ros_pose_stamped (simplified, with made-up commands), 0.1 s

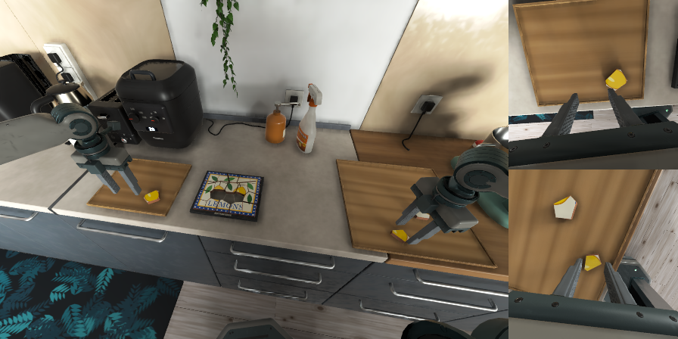R 355 -478 50, 0 0 -100, -100 6 0, 48. L 578 368 72, 0 0 -100, -18 -98 0, 63. Base. Head -6 46. Camera 134 -9 587, 69 -7 -72, -10 -99 0
right_pose: {position: {x: 0.3547, y: -0.4785, z: 0.0504}, orientation: {x: -0.687, y: 0.726, z: 0.000, w: 0.001}}
right_gripper: {position: 0.0475}
left_pose: {position: {x: 0.5775, y: 0.3682, z: 0.0722}, orientation: {x: -0.996, y: 0.093, z: 0.001, w: 0.001}}
left_gripper: {position: 0.0632}
base: {forward: 0.0000, left: 0.0000, turn_left: 0.000}
head: {pan: -0.104, tilt: 0.803}

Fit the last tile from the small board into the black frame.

right_pose: {position: {x: 0.3537, y: -0.4781, z: 0.0319}, orientation: {x: -0.687, y: 0.726, z: 0.000, w: 0.001}}
left_pose: {position: {x: 0.5775, y: 0.3681, z: 0.0722}, orientation: {x: -0.996, y: 0.093, z: 0.001, w: 0.001}}
base: {forward: 0.0000, left: 0.0001, turn_left: 0.000}
head: {pan: -0.101, tilt: 0.803}
